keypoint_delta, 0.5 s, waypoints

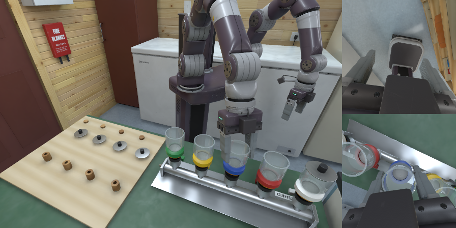R 171 352 343, 6 96 -26, -98 1 -19, 58. L 534 442 675, 0 100 0, -86 0 -51, 94. Base. Camera 537, -1 54 84, 100 2 0

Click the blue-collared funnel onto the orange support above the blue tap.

R500493501491500497509500501 L500500501 B500500500
